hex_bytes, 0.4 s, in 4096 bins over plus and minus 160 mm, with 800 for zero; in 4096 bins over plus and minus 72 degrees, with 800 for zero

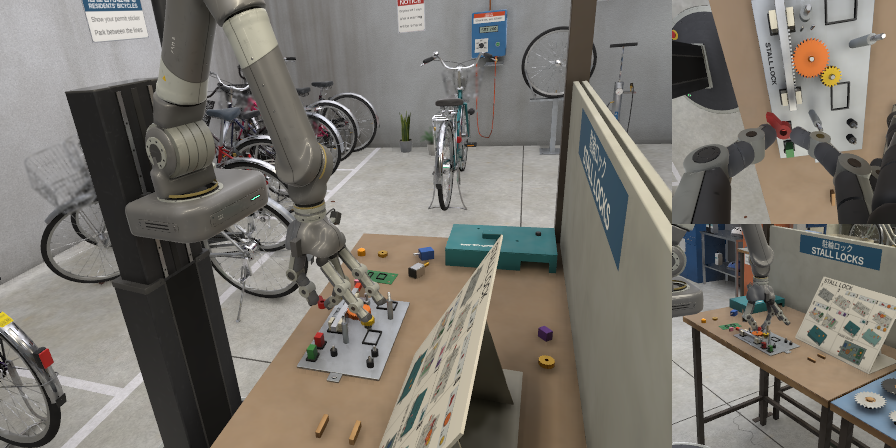R -80 500 845, 0 100 0, 86 0 -51, 15, tips 0 -21 176, 30 116 164, 0 17 178, -30 116 165. Base. Camera 599, -4 38 93, 99 10 0

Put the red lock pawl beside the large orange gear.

A0E7D08047FA7FD357FFB800800800800800800800800800800800800800800800
